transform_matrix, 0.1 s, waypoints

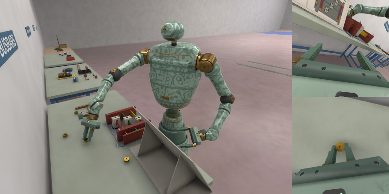R 711 -244 891, 55 7 -83, 13 -99 0, 26. L 327 206 825, 58 -81 -7, -76 -57 33, 110. Base. Camera 1147 492 1532, -75 -51 -43, -55 83 -2
right matrix: 0.825 0.126 0.552 0.711 0.106 -0.992 0.068 -0.244 0.556 0.003 -0.831 0.891; gripper: 0.026
left matrix: 0.305 -0.755 0.580 0.327 0.137 -0.568 -0.812 0.206 0.942 0.327 -0.070 0.825; gripper: 0.110
base: 0.000 0.000 0.000

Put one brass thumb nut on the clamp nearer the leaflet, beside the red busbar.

right matrix: 0.798 0.296 0.526 0.664 0.246 -0.955 0.164 -0.191 0.551 -0.002 -0.835 0.941; gripper: 0.016
left matrix: 0.305 -0.755 0.580 0.327 0.137 -0.568 -0.811 0.205 0.942 0.327 -0.070 0.826
base: 0.000 0.000 0.001
